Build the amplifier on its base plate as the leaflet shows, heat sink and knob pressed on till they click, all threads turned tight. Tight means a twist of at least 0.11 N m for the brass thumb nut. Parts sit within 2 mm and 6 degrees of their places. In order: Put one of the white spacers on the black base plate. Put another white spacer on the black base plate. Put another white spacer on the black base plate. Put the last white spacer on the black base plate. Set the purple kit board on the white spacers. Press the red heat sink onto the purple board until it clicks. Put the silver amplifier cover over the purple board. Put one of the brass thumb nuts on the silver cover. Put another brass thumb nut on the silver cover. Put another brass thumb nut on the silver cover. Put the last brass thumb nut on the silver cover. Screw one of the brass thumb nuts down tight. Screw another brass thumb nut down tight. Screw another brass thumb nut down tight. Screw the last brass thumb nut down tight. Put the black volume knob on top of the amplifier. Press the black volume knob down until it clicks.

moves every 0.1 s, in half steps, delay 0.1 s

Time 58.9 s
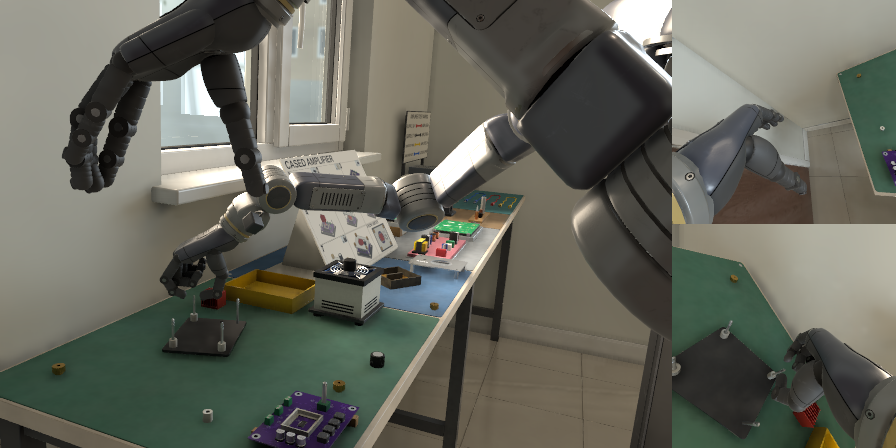C512 R442580481491600502401491488011t518529606i518565608m506544574r490540566l478539559e540541522 L470512358500600500600500498096t515512623i521394624m504394625r487393622l472396602e543508315

R530482406500510500500e474502466
R530490404500510500500e473502462
R530494404498510500500e473504454
R530498404498510500500e472502449
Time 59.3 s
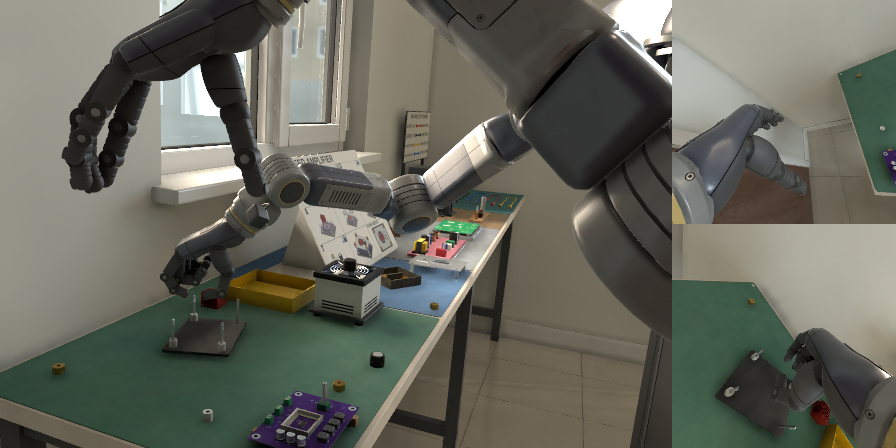C512 R448576462491600502401491494011t518529606i518565608m506544574r490540566l479539559e536542516 L470512357500600500600500498096t515512623i521394624m504394625r487393622l472396602e543508315

R530500404500508500500e471500445
R530504404500508500500e472500439
R530508404498510502500e475498436
R532510404498510502500e475496432
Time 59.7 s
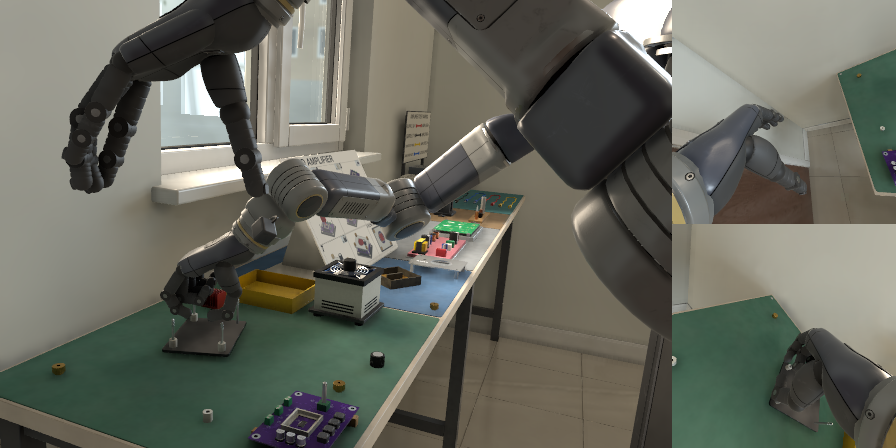C512 R454576441491600502400491501011t518529606i518565608m506544574r490540566l479539559e530543503 L470512357500600500600500498096t515512623i521394624m504394625r487393622l472396602e543508315

R532516406498510500500e479496426
R529522410498510500500e483496425
R525532419500508502500e492496431
R522540433500506502500
